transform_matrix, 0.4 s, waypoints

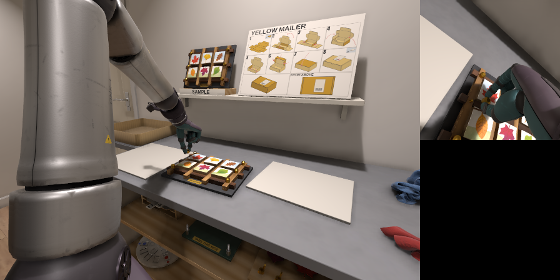R 505 309 901, 0 0 -100, 98 18 0, 3, tips 15 33 124, 16 58 126, 7 45 62, -10 43 56, -22 42 50. Base. Camera 46 -220 1153, 71 64 -30, 67 -75 -1
matrix: -0.177 0.984 -0.002 0.505 0.984 0.177 -0.003 0.309 -0.003 -0.002 -1.000 0.901; gripper: 0.003; thumb: 0.015 0.033 0.124; index: 0.016 0.058 0.126; middle: 0.007 0.045 0.062; ring: -0.010 0.043 0.056; little: -0.022 0.042 0.050
base: 0.000 0.000 0.000

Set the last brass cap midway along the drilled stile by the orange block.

matrix: -0.227 0.974 0.001 0.502 0.974 0.227 0.001 0.327 0.001 0.001 -1.000 0.881; gripper: 0.000; thumb: 0.016 0.046 0.121; index: 0.018 0.046 0.121; ring: -0.010 0.042 0.056
